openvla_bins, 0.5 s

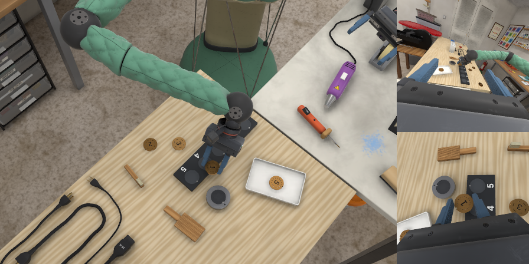R 43 102 1356, -32 82 47, -88 -44 18, 44. L 471 -243 1251, -78 58 -22, -62 -76 20, 110. Camera 1324, 3 -43 -90

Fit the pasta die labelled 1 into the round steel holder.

135 157 116 126 160 195 80 128 128 128 128 128 128 255
